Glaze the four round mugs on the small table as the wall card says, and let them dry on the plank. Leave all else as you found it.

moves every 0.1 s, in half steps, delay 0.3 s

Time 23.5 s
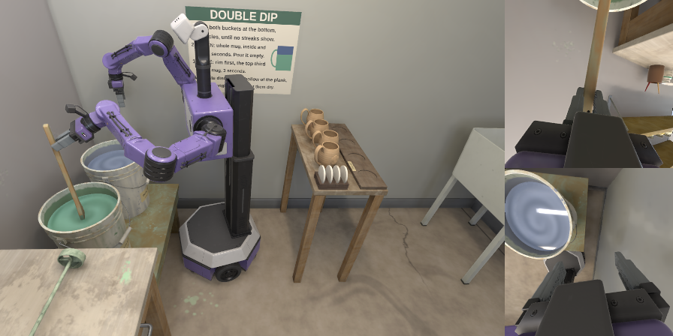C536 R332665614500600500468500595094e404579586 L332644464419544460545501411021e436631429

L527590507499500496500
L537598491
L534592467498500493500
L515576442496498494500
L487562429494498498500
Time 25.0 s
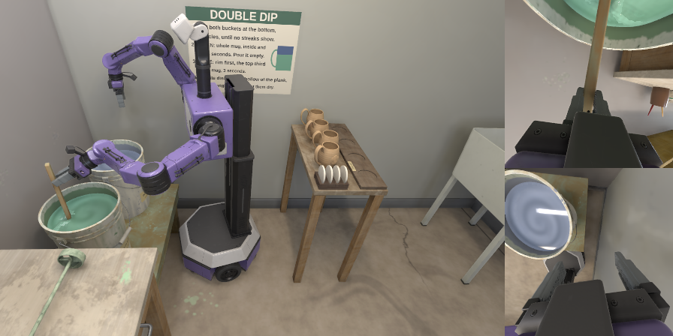C536 R332665614500600500468500595094e404579586 L319681468419543460545502411021e425647435

L615500470497500491500
L598500431494498492500
L560500398491498495500e605504448
L522500381490500499500
R500500500 L471500381491500503500
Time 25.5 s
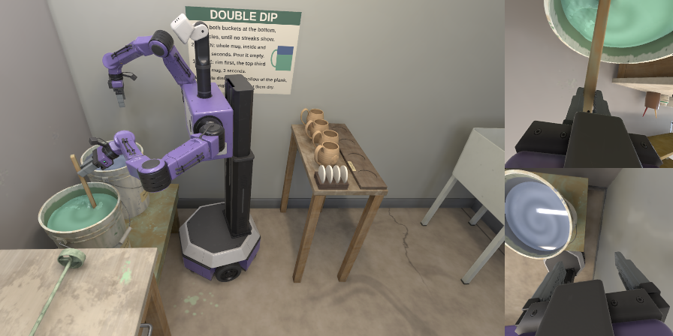C536 R332665614500600500468500595094e404579586 L338681476421548462544502410021e431643431

L432500398492500506500
L400500438494500506500
L387500474498500508500
L415500498500500506500
L453498504
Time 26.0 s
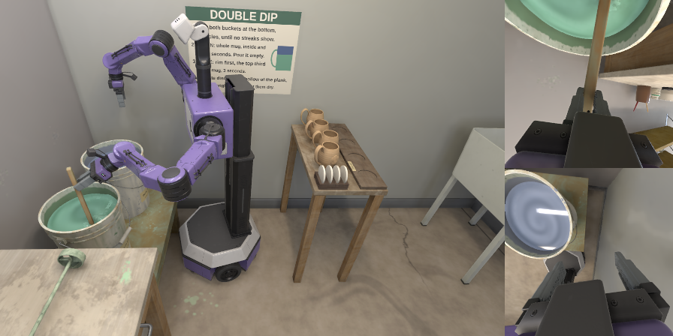C536 R332665614500600500468500595094e404579586 L340681454421545459545497411021e447644423

hold
hold
hold
hold
L470502534503500503500
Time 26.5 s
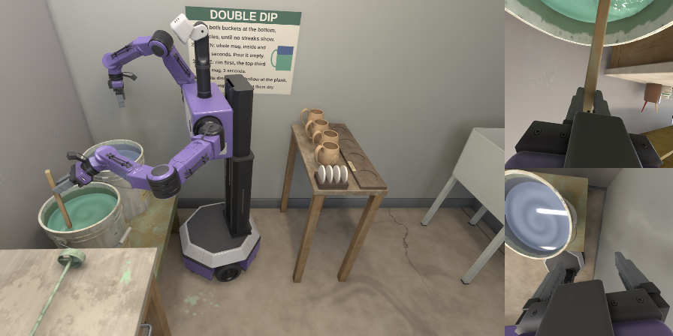C536 R332665614500600500468500595094e404579586 L325681451419542458545497411021e438646427

L448500569505500504500
L451500606510500503500e421508548
L480500622511500499500
L529500619511500497500
L571498599509500497500
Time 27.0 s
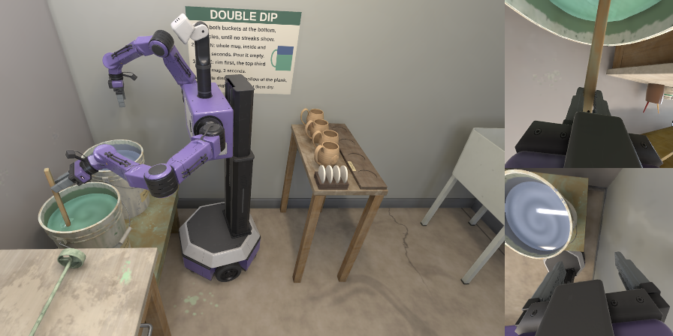C536 R332665614500600500468500595094e404579586 L321681455419541459545499411021e433646429

L604500561504502493500
L618500519501500490500
L615502470497500491500
L599500429494500492500
L562502394491500495500
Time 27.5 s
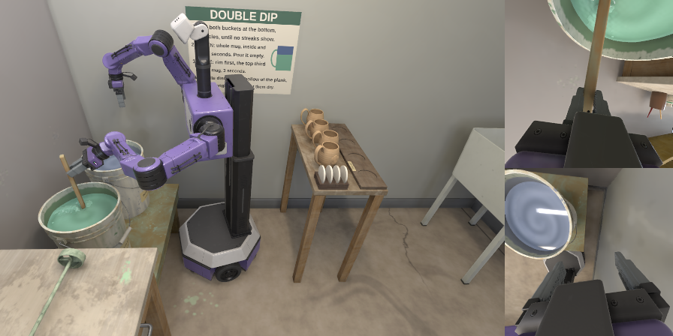C536 R332665614500600500468500595094e404578586 L330681478420546462545503411021e427643433

L523500377490500499500e600508459
L471502381491500503500e565514475
L431502400492500506500e516516495
L398498438496500507500
L383500479498500508500
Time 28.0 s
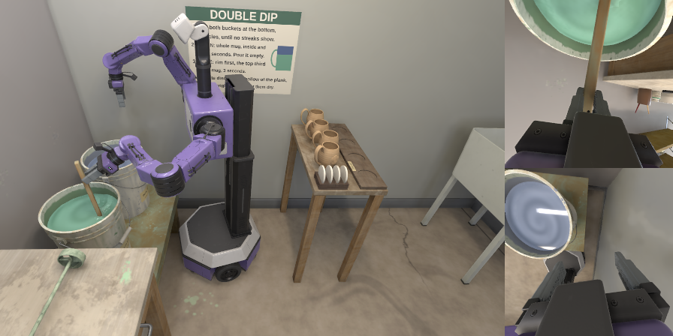C536 R332665614500600500468500595094e404579586 L345681461422547460545497410021e447643423

L386498528501500509500
L401498571506500508500
L438498606509500505500
L479500624510500501500
L530500621511500497500e456496532
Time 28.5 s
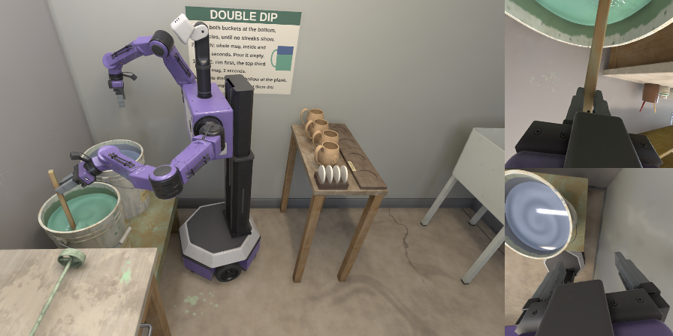C536 R332665614500600500468500595094e404579586 L326681452419542458545497411021e438645427

L571500600510500495500e486494510
L602500562507502492500
L618500519501500490500
L615500470497500491500
L599500429494500492500
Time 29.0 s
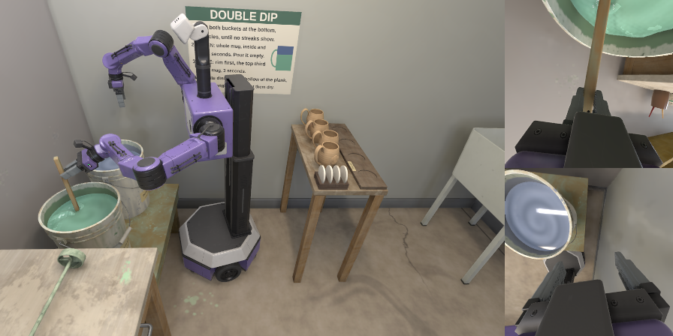C536 R332665614500600500468500595094e404579586 L323681475419544461545503411021e424645435

L563502396493500496500
L522500379490500499500
L473500382491500503500
L431502400490500505500
L398500438494500506500
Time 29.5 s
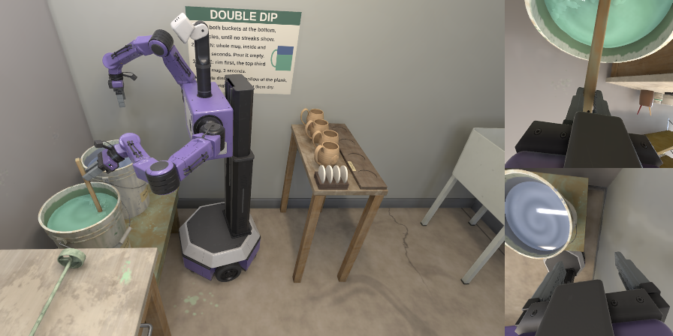C536 R332665614500600500468500595094e404578586 L344681469422549461544499410021e440642426

L381500478498500508500e430514528
L385500530504500508500e406514543
L401498571506500508500e398514555
L438498606509500505500e411504553
L479498624510500501500e430500547
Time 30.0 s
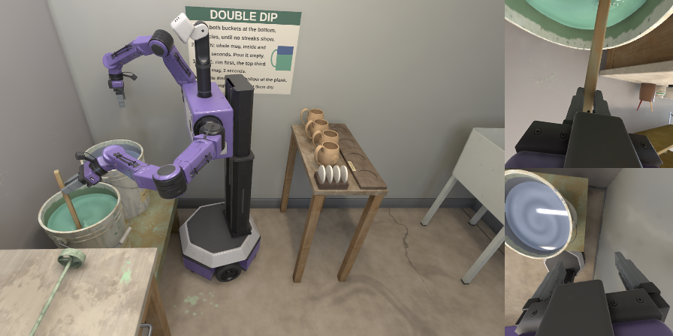C536 R332665614500600500468500595094e404579586 L328681451420542458545497411021e438644427

L530500621511500497500
L562498602510500495500
L559500565
L534500532
hold
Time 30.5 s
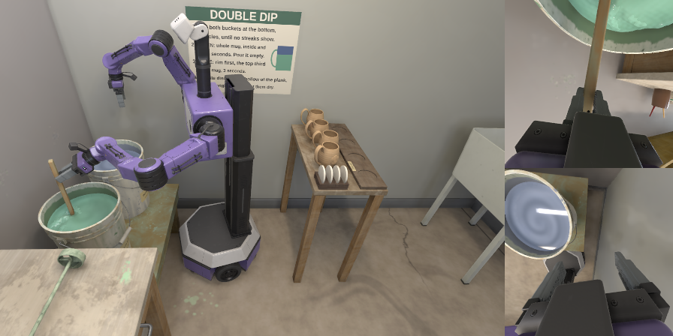C536 R332665614500600500468500595094e404578586 L320681470419543460545502411021e425645435

hold
L500502500
hold
L526500498499500497500
L566500496500500494500
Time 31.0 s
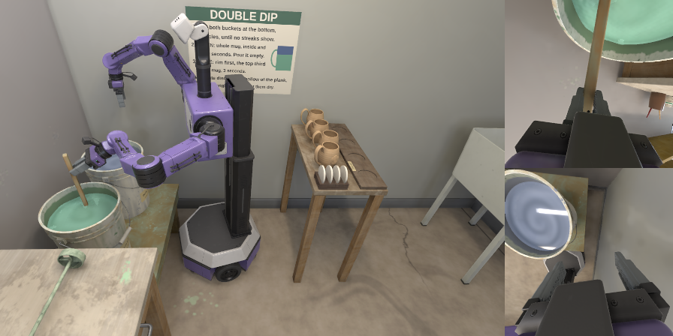C536 R332665614500600500468500595094e404578586 L327681478420545462545504411021e424643436

L596500476499500491500
L604500445496500492500
L581500411494500494500
L543502386490500497500
L494500381489500501500
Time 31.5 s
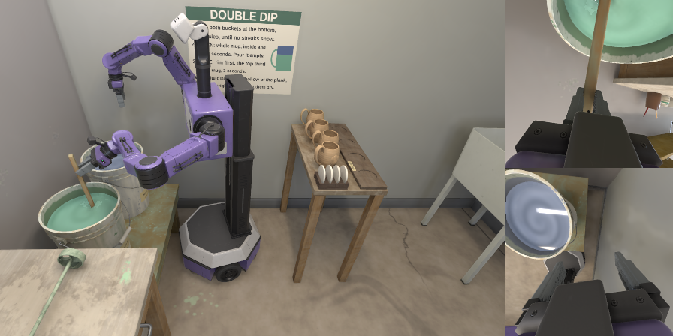C536 R332665614500600500468500595094e404578586 L335681478421548462545503411021e428641432

L450500389490500505500
L413500417492500506500
Re500502500 L388500456496500507500e447516521
L383500504499500508500
L390498553505500510500
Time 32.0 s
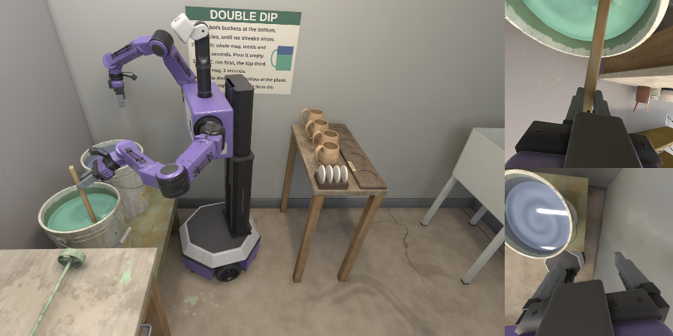C536 R332665614500600500468500595094e404578586 L340681454421545459545496411021e446642423

L420498592508500507500
L458498619511500504500
L504500623511500497500
L549498615510502495500
L587498583506502494500
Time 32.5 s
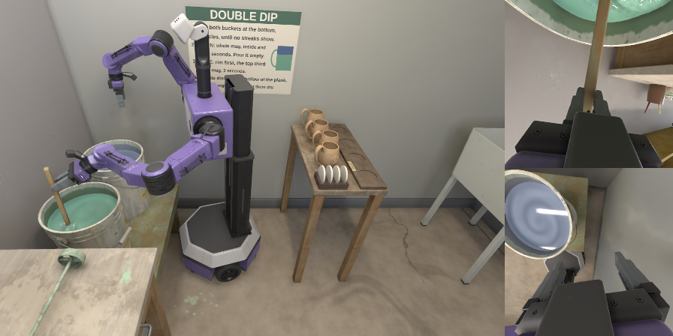C536 R332665614500600500468500595094e404579586 L320681457419541459545500411021e431644430

L614500543505500491500
L619500494501500492500
L611502450497500491500
L579502412492500493500
L543502386490500497500e606512450
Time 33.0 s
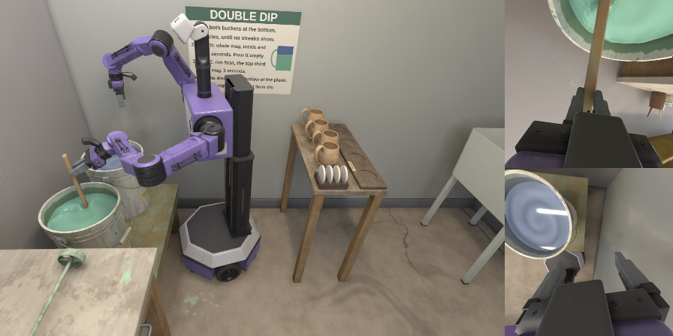C536 R332665614500600500468500595094e404579586 L330681478420546462545503411021e426641434

L495500379489500501500
L450500387490498505500
L413500417494498506500
L388500457497500510500
L382500506501500509500
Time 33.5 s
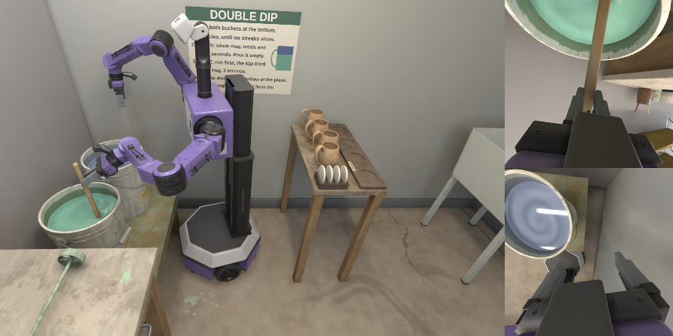C536 R332665614500600500468500595094e404579586 L345681461422548460544497410021e445641424

L391500551504500508500
L421498590507500504500
L458498619510502503500
L504498625511502499500e445502541
L549498615509502497500e470496522
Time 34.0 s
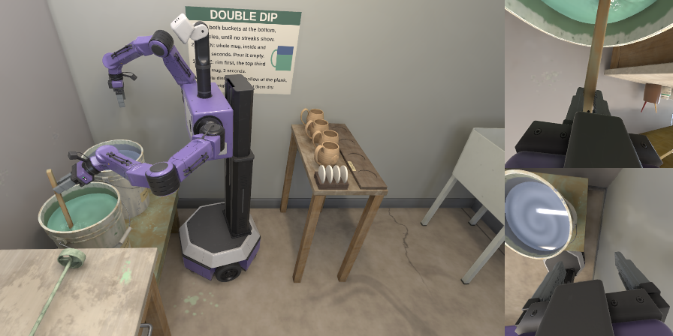C536 R332665614500600500468500595094e404579586 L323681453419541458545498411021e435643428

L587500583507500492500
L612500543505500491500
L619502494501500492500
L611502448496500492500
L581500411494500494500
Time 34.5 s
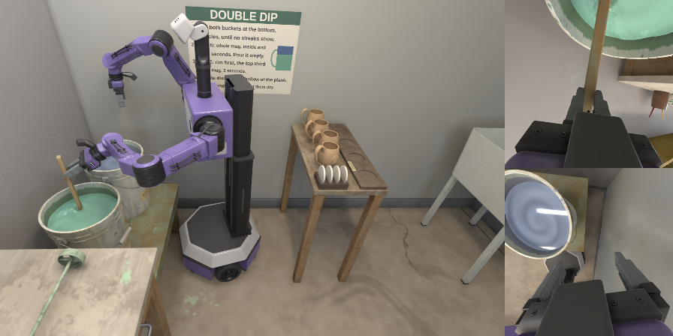C536 R332665614500600500468500595094e404578586 L327681478420546462545503411021e425641434

L544502384490498497500
L513500395490498499500
L501502431
hold
L500500494
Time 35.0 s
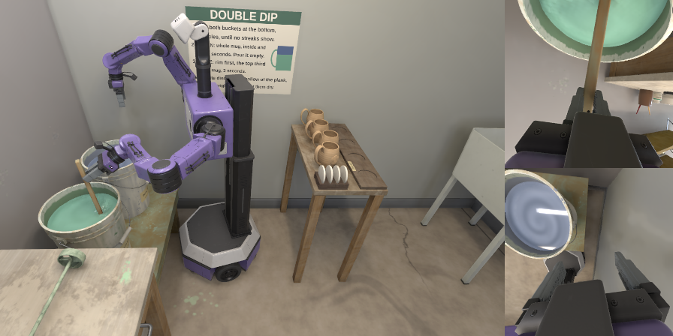C536 R332665614500600500468500595094e404578586 L345681466422548461544499410021e441640425

hold
hold
L467500471499500504500
L431500446496500505500
L396500452495502509500
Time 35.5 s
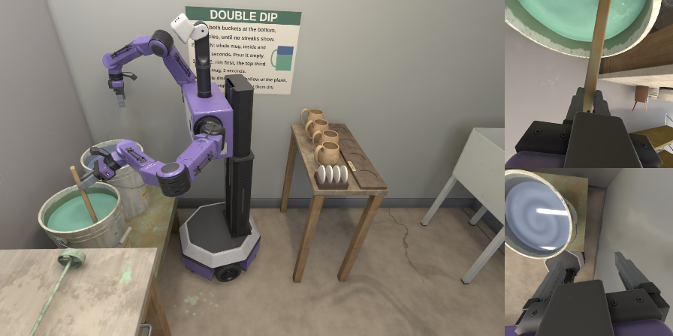C536 R332665614500600500468500595094e404578586 L345681458422547459545496411021e447640423

L380500480498502508500
L385500530501502509500e407514541
L401498571506500506500e401512552
L440498607509500505500e411506553
L480498622512500502500e430500549
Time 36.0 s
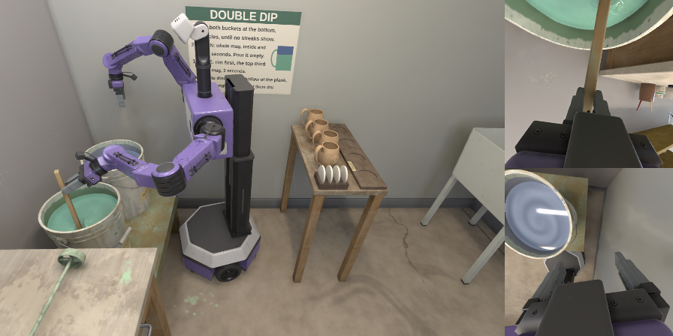C536 R332665614500600500468500595094e404578586 L331681451420543458545496411021e441641425

L529498619511500497500
L569500600508502494500
L602500562505502491500
L619502522502500492500
L615502470499500491500
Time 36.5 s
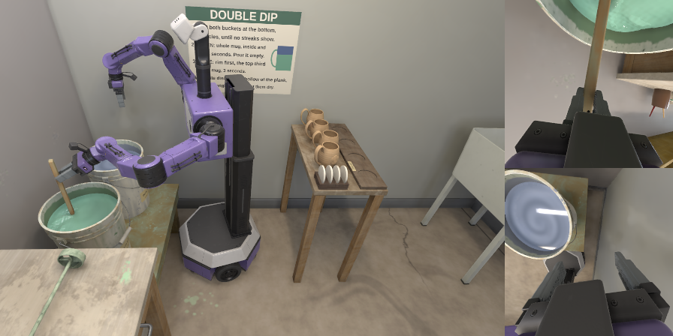C536 R332665614500600500468500595094e404579586 L320681470419543460545503411021e424642435

L599502429494500492500
L561502396491500495500
L522502379490498499500
L473500382491498503500
L434502399492498504500
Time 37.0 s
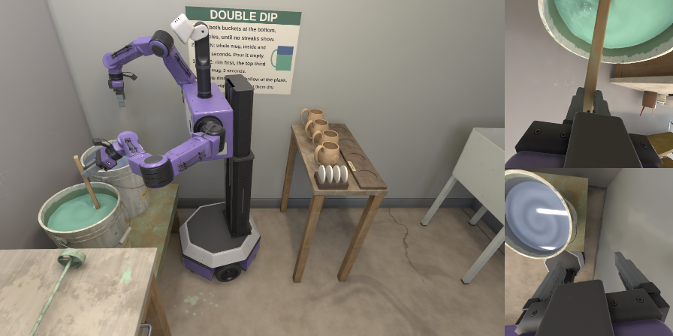C536 R332665614500600500468500595094e404579586 L342681474421548462544501410021e434638429

L398500438494500506500
L381500478498500508500e430514528
L385500530501502509500
L403500572506500508500
L440498607509500505500
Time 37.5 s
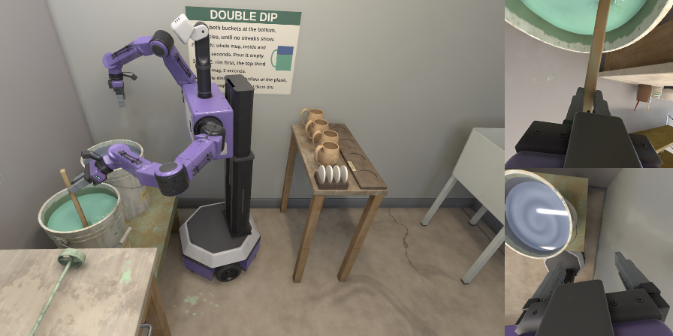C536 R332665614500600500468500595094e404579586 L336681452421544458545496411021e444640424

L479498624510500501500
L528498621511502497500
L568500602510502495500
L602500560507500492500
L620502520501500490500
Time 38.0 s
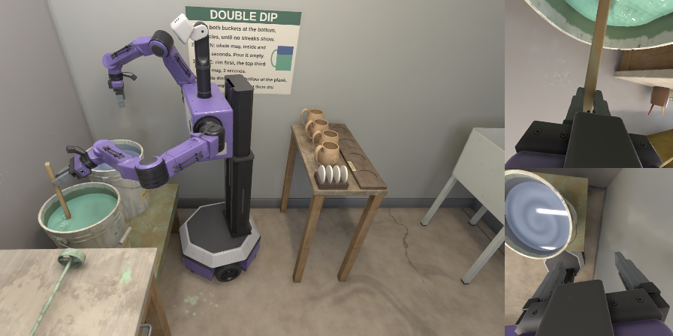C536 R332665614500600500468500595094e404579586 L318681465419542459545501411021e426641434

L615500470497500491500
L598502431494500492500
L561500396491500495500
L527502385490500499500
L505500411
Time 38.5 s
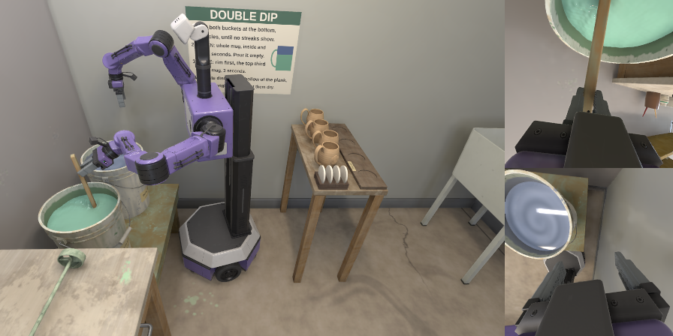C536 R332665614500600500468500595094e404579586 L340681475421548462544501410021e434637429

L501500452
hold
hold
L500500500
hold
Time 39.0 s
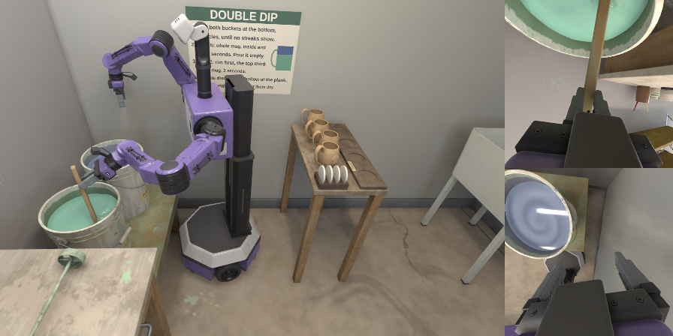C536 R332665614500600500468500595094e404579586 L345681458422547459544496410021e447638423

L489484503502494501500e484500505
L467452512501484503500
L450420519503476505500
L443402526502472507500
L450394524503476509500
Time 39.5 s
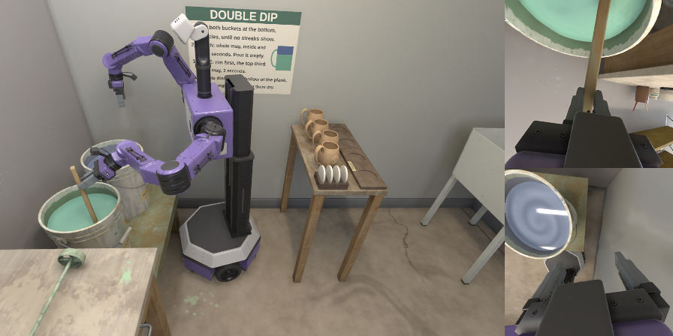C536 R332665614500600500468500595094e404579586 L345681458422547459545496411021e447638423

L462386519502482507500
L475376513
L486370506501498504500
L492364504500502506500
L495362503500506506500
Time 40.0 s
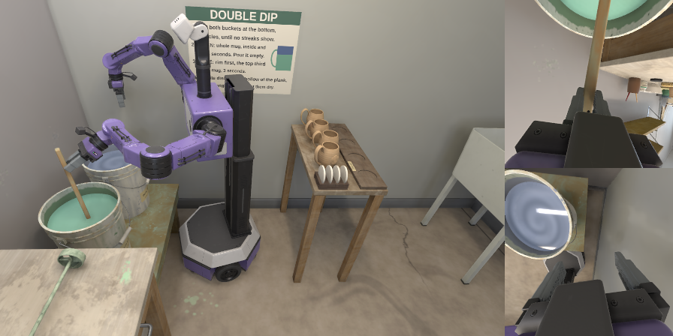C536 R332665614500600500468500595094e404579586 L335661462429547447560499420021e432629431

L497360501
L497360501499506504500e506458514
L497360503499506504500
L497362503
L497362503499506504500
